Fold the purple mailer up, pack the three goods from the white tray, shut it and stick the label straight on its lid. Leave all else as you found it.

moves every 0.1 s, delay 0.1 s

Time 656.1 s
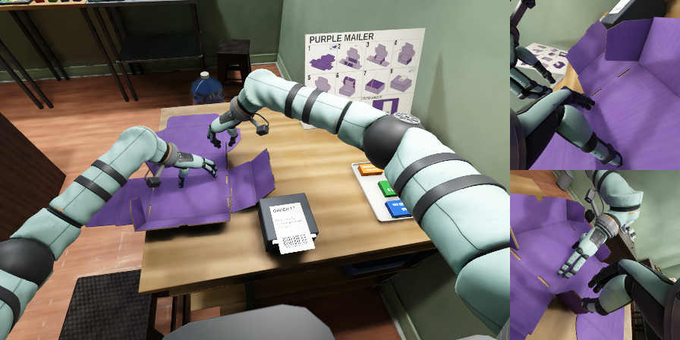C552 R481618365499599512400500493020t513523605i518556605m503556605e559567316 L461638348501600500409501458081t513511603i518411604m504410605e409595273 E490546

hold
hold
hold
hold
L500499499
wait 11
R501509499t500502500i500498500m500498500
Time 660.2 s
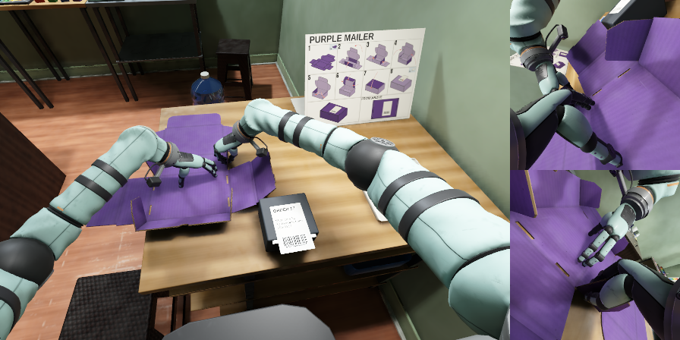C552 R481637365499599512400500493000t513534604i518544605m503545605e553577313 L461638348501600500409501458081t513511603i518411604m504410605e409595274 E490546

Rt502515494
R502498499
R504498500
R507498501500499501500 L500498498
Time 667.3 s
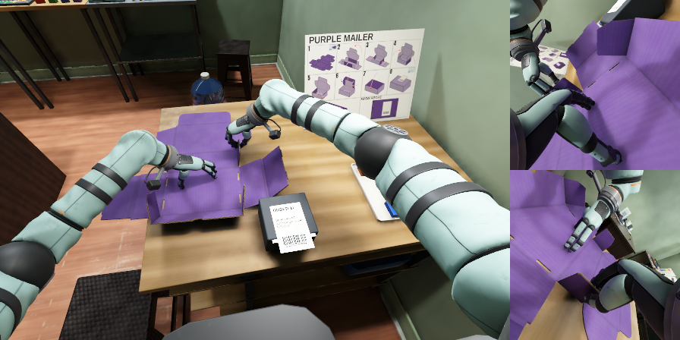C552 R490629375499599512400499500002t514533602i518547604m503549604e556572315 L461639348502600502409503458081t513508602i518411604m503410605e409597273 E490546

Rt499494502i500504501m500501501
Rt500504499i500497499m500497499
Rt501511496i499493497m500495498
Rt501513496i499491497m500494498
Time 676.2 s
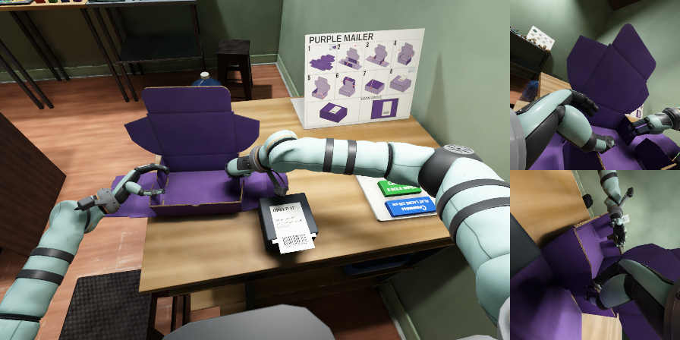C552 R491631347495591541400495499000t514534604i517545604m504545605e584577308 L443623337599514507506509401049t514491604i518430605m503430605e402614237 E490546

L502502503t496501500
L502502501m500499500
L502502500
Lt496501500m499498500
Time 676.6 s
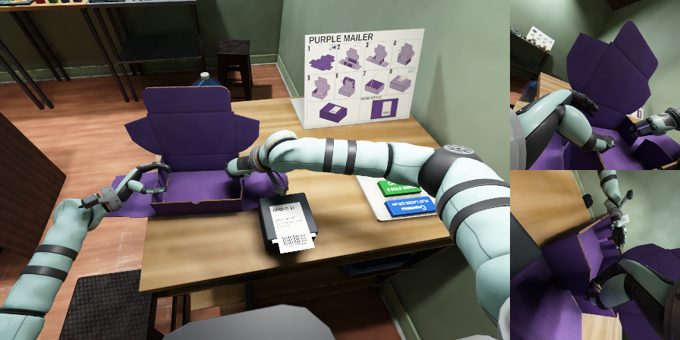C552 R491631347495591541400495499000t514534604i517545604m504545605e584577309 L443624338599514508506510401049t514491604i518430605m504431605e403615239 E490546

Lt495501500
Lm498498500
Rt502507498i500496499m500497499 Lm498498500
Rt501503499i500499499m500499499 Lt495502499m498497500
Rt500499500i500501500m500501500 Lm498497500
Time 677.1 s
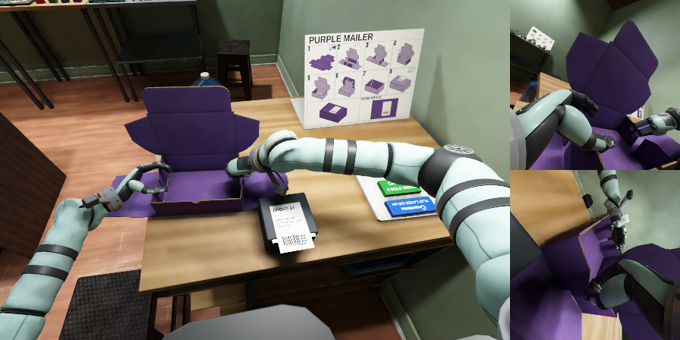C552 R491631347495591541400495499000t513534604i518545604m504545605e584577309 L443624338599514508506510401049t513491605i518430605m504430605e403615239 E490546

Rt500499500 Lt495502499m497497500
Rt500498500i500502500m500502500
Rt501498500i500503500m500503500
Rt500494500i500506500m500508500
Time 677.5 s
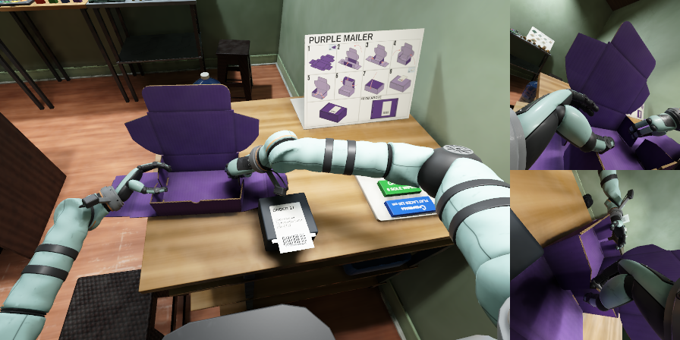C552 R491631347495591541400495499003t513531604i518547604m504547605e584577309 L443623338599514508506510401050t513492604i518430605m504428605e403615240 E490546

Rt500488500i500512501m500512500 Lm497500500
Rt499483500i500517501m500516500 Lm497501500
Rt500480501i500520501m500518501
Rt500484500i500516500m500515500
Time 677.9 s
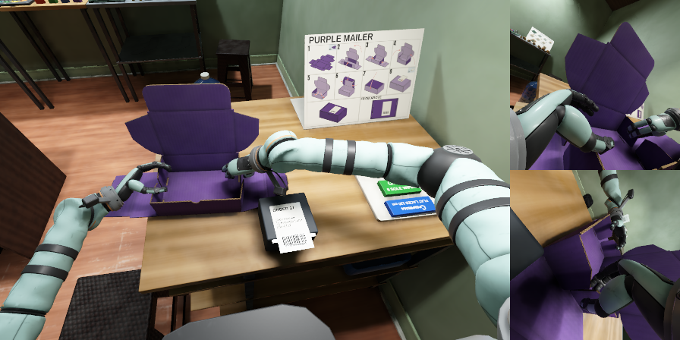C552 R491631347496591541400495499029t513519604i518560605m504561605e584577309 L443623338599514508506510401050t512492604i518430605m504428605e403615240 E490546

Lt496502500m498501500
Rt500495500
Lm498502500
hold
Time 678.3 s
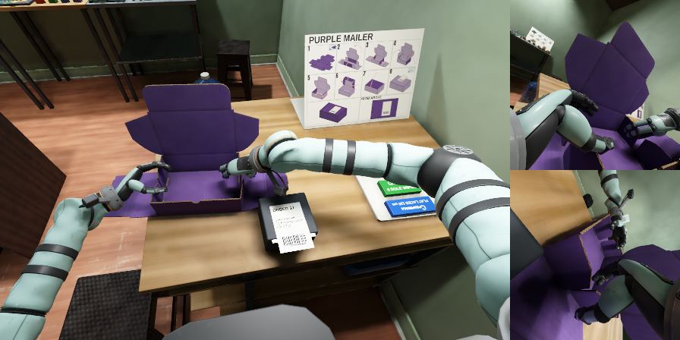C552 R491631347496591541400496499054t513506604i518573605m504573605e584577309 L443623338599514508506510401051t512492604i518430605m504428605e403615240 E490546

hold
hold
hold
R500495499499499501500
R502477497496498506500
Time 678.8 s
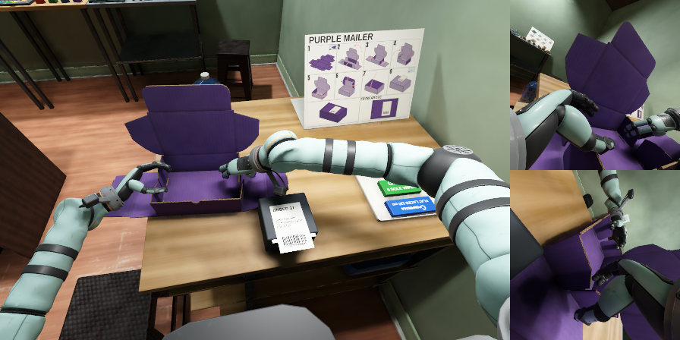C552 R491631347496591541400496499055t513505605i518573605m504573605e584577309 L443623338599514508506510401050t512493605i518430605m503430605e403615240 E490546

R506460495492496512500
R519458496490495515500
R532463499490495515500e537484485 Lt497500500
R541469501490495515500e537500477
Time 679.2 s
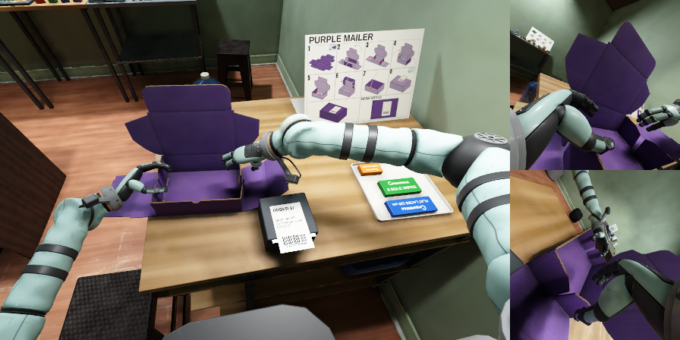C552 R495618346480593531402480495055t513505605i518573605m504573605e593568308 L443623338599514508506510401050t512493605i518430605m504430605e403615240 E490546

R545475502490495516500
R548485504490495516500
R549497507490495516500 Lm497500499
R545511510490495516500e503536478
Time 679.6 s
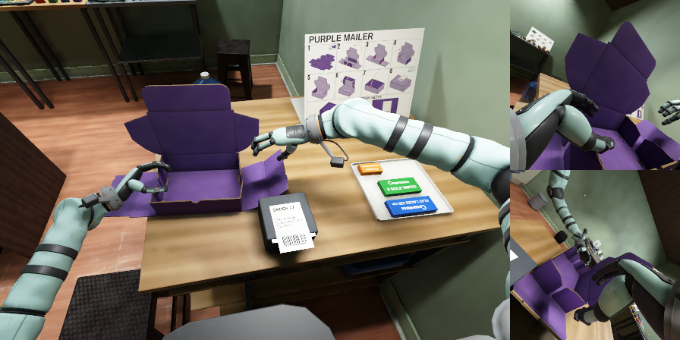C552 R513607346457589515410457493055t513505605i518573605m504573605e607571296 L443623338599514508506510401050t512492605i518430605m503430605e403615239 E490546

R541524511491495515500e489545484 Lt497501499
R539533512492496513500e480543490 Lm498499500
R534537511493497510500e474536497
R514538507496498505500e470529501
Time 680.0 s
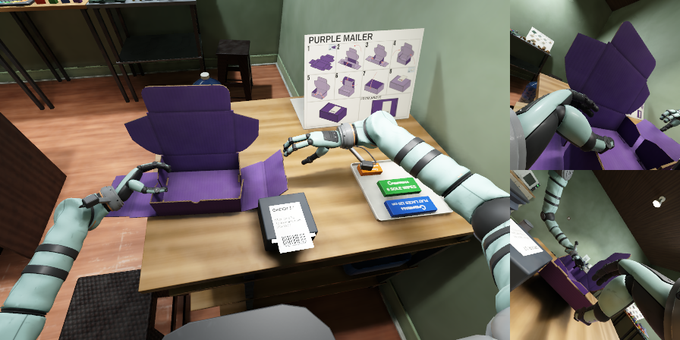C552 R531616351437578499423437494055t513505605i518573605m504573605e604589289 L443623338599514508506510401049t512491604i518430605m503430604e403615240 E490546

R493537503e469525502 Lm498499501
R481528500e471522500
R477517498e476518498 Lt498502500
R485508498e486510498
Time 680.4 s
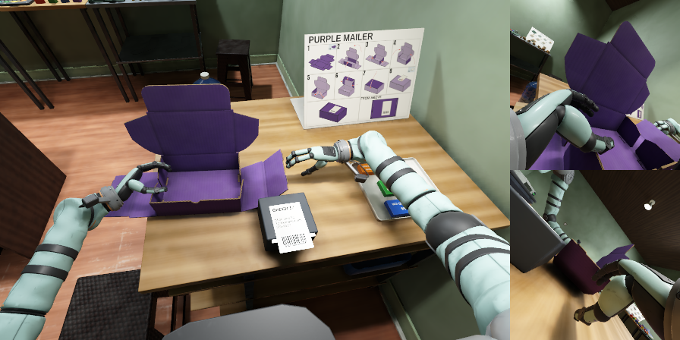C552 R531631352433574495426433495055t513505605i518573605m504573605e591600289 L443623338599514508506510401050t512492604i518430605m503429605e403615239 E490546

R495502499500501500500
Lm498500500
hold
hold
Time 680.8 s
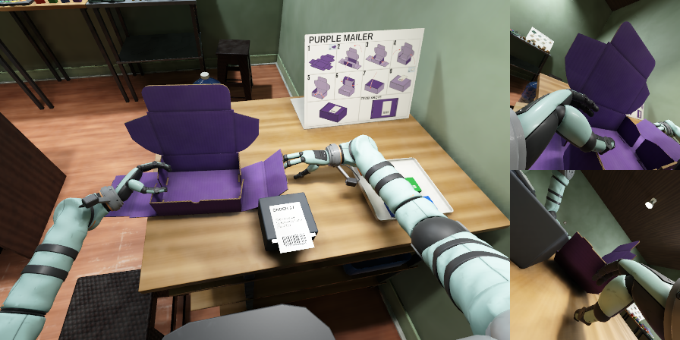C552 R528633352433574496426433495055t513505605i518573605m504573605e588603288 L443623338599514508506510401051t513493604i518430605m503429606e403615240 E490546

R492498499m500501500
R484495498 Lm499501500
R480489498 Lt497500500
R479483498
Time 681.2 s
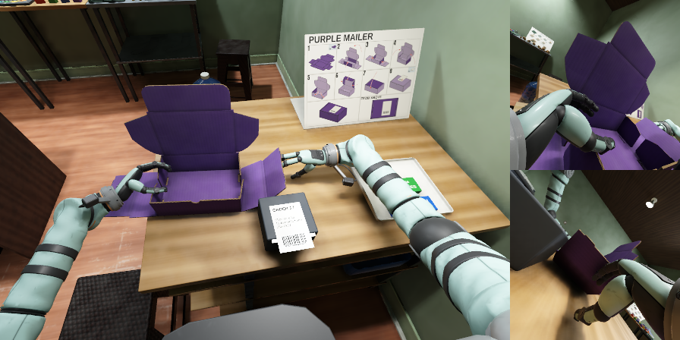C552 R524632352433574496426433495055t513505605i518573605m504573605e587603288 L443623338599514508506510401051t513493604i518430605m503429606e403615240 E490546

R478482498
R477485498 Lm498500499
R476487498500500500500
R476488498500500499500
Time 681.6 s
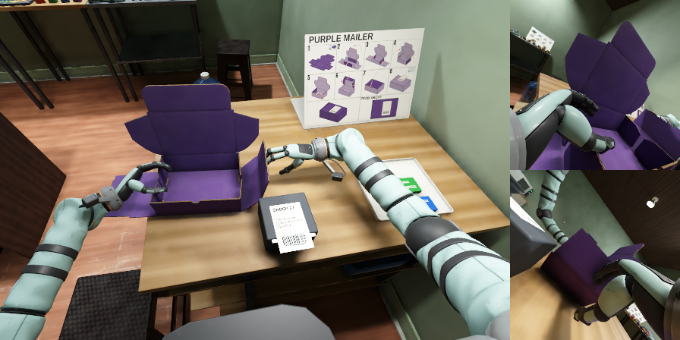C552 R515626351433574496426433495055t513505605i518573605m504574605e585604289 L443623338599514508506510401050t513492605i518430605m504429605e403615239 E490546

R476490498m499500501 Lm498500500
R476492498500500499500
R477495498i500501500
R478497498500500498500
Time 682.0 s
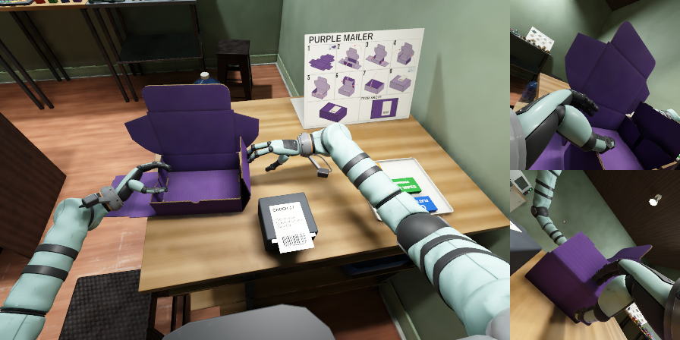C552 R504622351434575496425434495055t513505605i518573605m503573606e581604291 L443623338599514508506510401050t513492605i518430605m504429605e403615240 E490546

R480498499i500501500m500501499 Lt496500499m497501500
R482500499500500499500m501501499
R483501498500500498500
R484502498t500502500i500497500m500499500 Lt496501500
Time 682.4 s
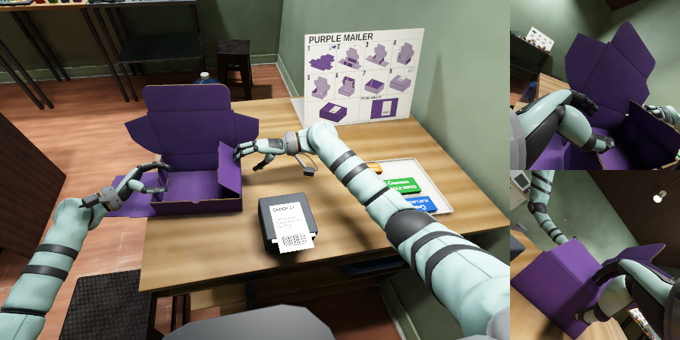C552 R495621350436577496424436495054t513505605i518573605m503572605e576604293 L443623338599514508506510401049t513491604i518430605m503430605e403615240 E490546

R487505499502502500500t500504500m500499501
R490507499504504501500t500511500i500492500m500496501 Lm498500501
R492507499505504499500t501518498i500488499m500494500
R493507499506504495500t501515498m500494499 L500504499
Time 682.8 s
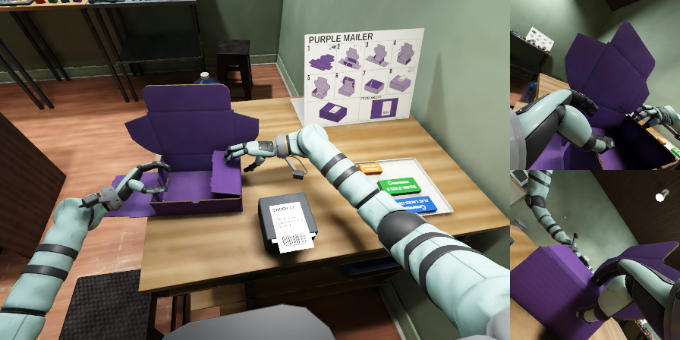C552 R490623350436577500423436496048t513509605i518570605m504570605e573606292 L443623338599514508506510401050t512492605i518430605m503430605e403615240 E490546

R494506498506504489500t500496500i500502500m500501500e507496502
R494507498507504485500i500503501m500501501e509491506
R494508498507503484500m500502501
R496507499507503485500t500499500m500498500
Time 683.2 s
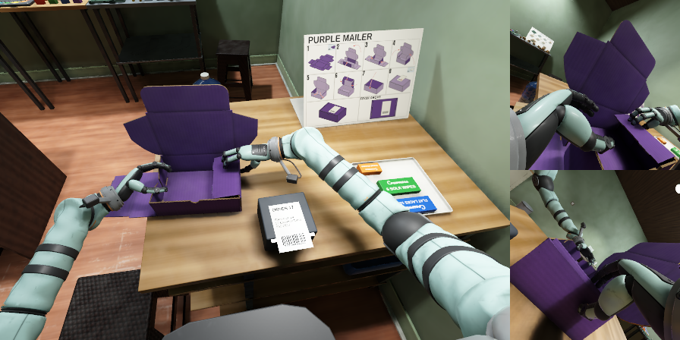C552 R488627350448585511415448495043t513512604i518568605m504568605e575604293 L443624339599515508506510401050t513492605i518430605m503429606e403615240 E490546

R498508499505502486500t500506500i500495500m500499500 Lm498500499
R500508500502501488500t500509499i500493499m500498500 L500503498t497502499
R500507500501500490500
R500507500501499491500t501507499i500495499m500498500
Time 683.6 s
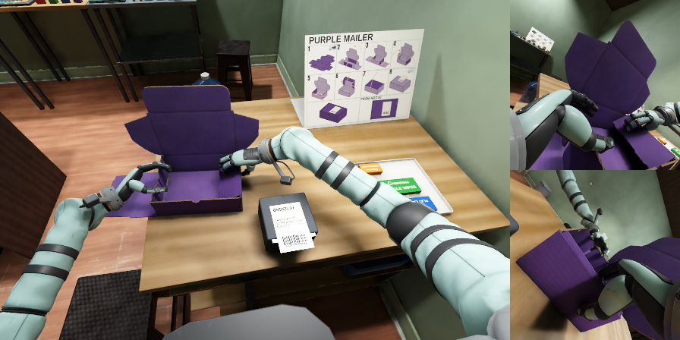C552 R488631350467593519406468495041t513513604i518567606m504567605e577601296 L443624339599514508506510401049t513491605i518430605m504430605e403615240 E490546

R500507499500500491500t501506500i500496500m500498500 Lt496503500
R500506499500500492500t501506500i500495500m500497500
R501504500500500494500t501507499i500494499m500497499
R501503500500500496500t501509498i500493499m500496499
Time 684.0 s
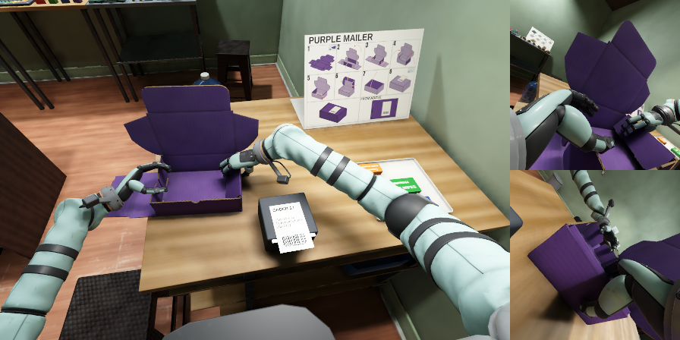C552 R488634350480596519402480494033t513518604i518563605m504564605e576598299 L443624339599514508506510401050t513492604i518430605m504430605e403615240 E490546

R502503500500500497500t501510498i500493499m500496499
R502503500501500496500t501509498m500496500
R499503499505500487500t501509498i500493499m500497500
R498504498508500480500t501509498i500492499m500497500 Lm497499500
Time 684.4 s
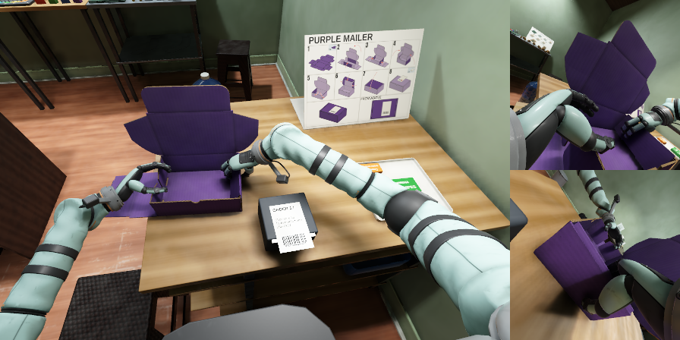C552 R489635350486597520401487494023t513524603i518559605m504560604e575597300 L443624339599515508506510401050t513492605i518430605m504430605e403615240 E490546

R499503499505500489500t501510498i500491499m500496500
R502502500501500502500t502511497i500491498
R504501500500500508500t502513497i500491498m500496500 Lt495502499
R505501500500500509500t502515496i499489497m500496499
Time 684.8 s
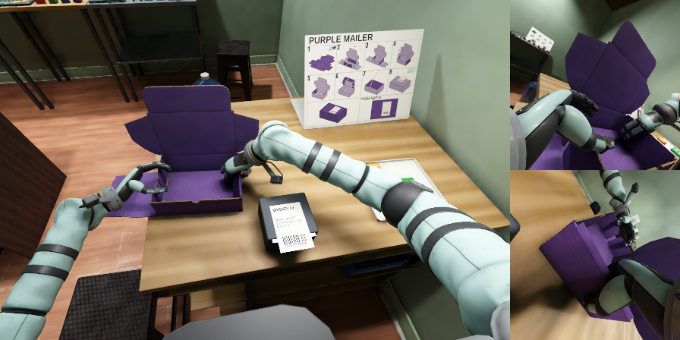C552 R490636350499596527400501494018t512525603i518556605m504557604e574594302 L443624339599514508506510401050t513492605i518430605m503429605e404615240 E490546

R504501500499500509500t502515496i499488497m500495498
R503500500499500509500t502514496i499486496m500493498
R503500500499500509500t503515495i500484495m500492497 Lm498499500
R503500500500500509500t503515495m500491497 Lm498499501
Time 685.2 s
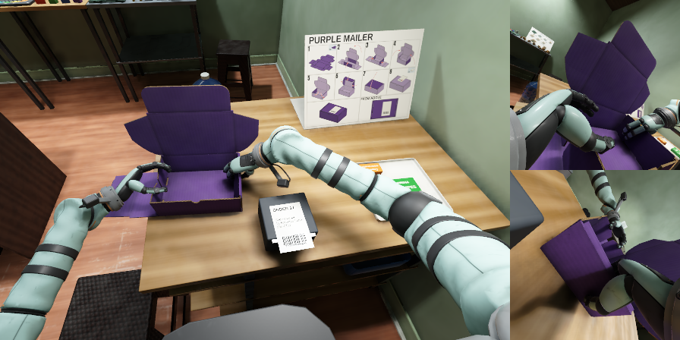C552 R491636350486596526401488494014t512529603i517556605m504557605e578598299 L443624339599514508506510401050t513492604i518430605m503429605e403615240 E490546

R502500500500500506500t504516494i499483494m500490496
R501499500
Rt504517493i499482493m500489495
Lm498500500
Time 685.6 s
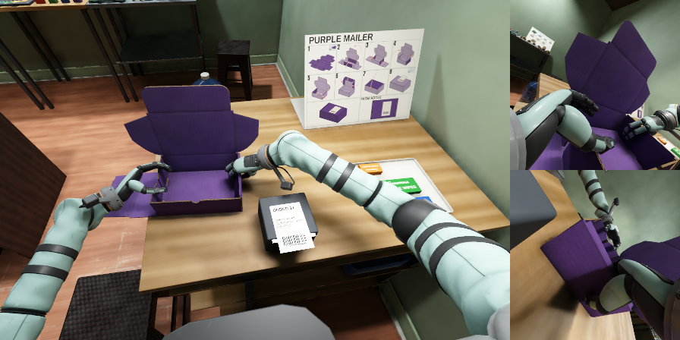C552 R491636350479594526402480494012t512531602i517555605m503556605e579600296 L443624338599514508506510401050t513492604i518430605m503429606e403615240 E490546

Rt505518492i499481492m501489495
hold
Rt505519492i498480492m501488495 Lm497501499
hold
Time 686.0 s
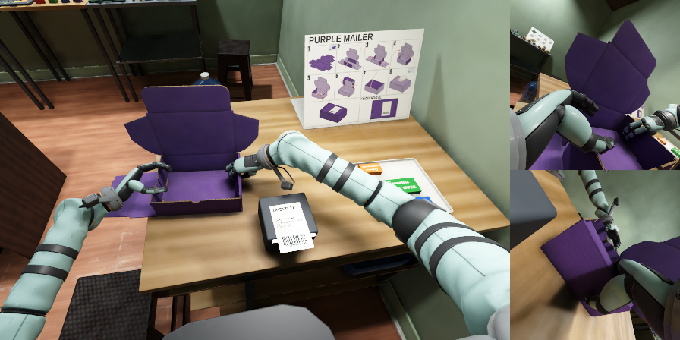C552 R491636350479594526402480494011t512532602i517555605m504556605e579600296 L443624338599514508506510401050t513492604i518430605m504429606e403615240 E490546

Rt502510497i501489497m500494498
Rt501500500i501501500m500501500 Lt495503500
Rt500499500i501502500m500502500
Rt500499500i500502500m500502500 Lm498499500
